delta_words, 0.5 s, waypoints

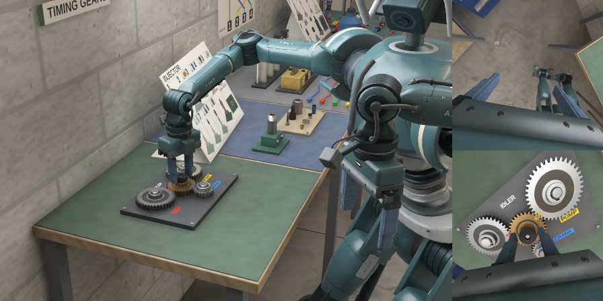R -121 726 1398, 1 100 0, 70 -1 71, 43. L 223 501 806, 0 100 0, -29 0 96, 110. Base. Camera 789, 0 42 91, 100 0 0

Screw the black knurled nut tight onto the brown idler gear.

R right 0 ccw 38 close 38 L right 0 B500500500
